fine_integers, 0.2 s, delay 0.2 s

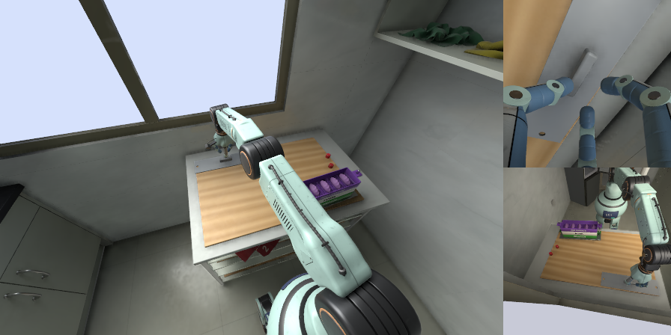R 725 107 900, 13 2 -99, 99 -6 13, 34, tips 0 -25 146, 21 13 147, -21 12 147. Base. Camera 44 185 1552, 62 -21 -76, -32 -95 0
72531,10675,89954,22307,20976,1671,3370,0,-2506,14635,2139,1269,14665,-2127,1240,14687,0,0,0

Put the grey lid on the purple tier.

72646,10682,88569,22287,20975,1709,3342,0,-2514,14634,2143,1281,14660,-2132,1253,14682,-6,-6,0
